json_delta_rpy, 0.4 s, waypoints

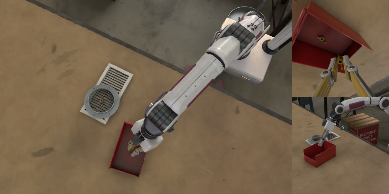R 762 -232 140, 46 -15 -88, 52 84 13, 15. Camera 751 -194 985, -23 -11 -97, -45 89 1

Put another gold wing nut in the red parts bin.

{"arm": {"position": {"x": 30.4, "y": -9.7, "z": -58.9}, "rotation": {"roll": -0.4, "pitch": -0.2, "yaw": 0.0}, "grip": 0.00}}
